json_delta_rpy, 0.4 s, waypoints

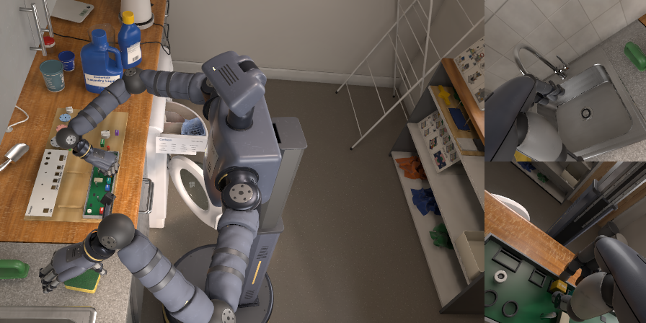R 450 -195 44, -8 3 -100, -99 14 8, 6, tips 15 32 124, 16 63 125, 6 44 71, -10 40 64, -21 39 57. L 489 388 402, 0 0 -100, -100 0 0, 96, tips 15 12 123, 21 -106 124, 4 -106 125, -13 -107 122, -28 -104 102. Base. Camera 323 920 1431, -21 -62 -76, -98 17 13

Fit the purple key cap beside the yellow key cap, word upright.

{"right": {"position": {"x": 0.0, "y": -0.6, "z": 7.1}, "grip": 0.10, "thumb": {"thumb_x": 0.1, "thumb_y": -1.8, "thumb_z": -0.1}, "index": {"index_x": -0.1, "index_y": 0.6, "index_z": 0.1}, "middle": {"middle_x": 0.0, "middle_y": 0.0, "middle_z": 2.0}, "ring": {"ring_x": 0.0, "ring_y": 0.0, "ring_z": 1.5}, "little": {"little_x": 0.0, "little_y": 0.0, "little_z": 1.5}}}
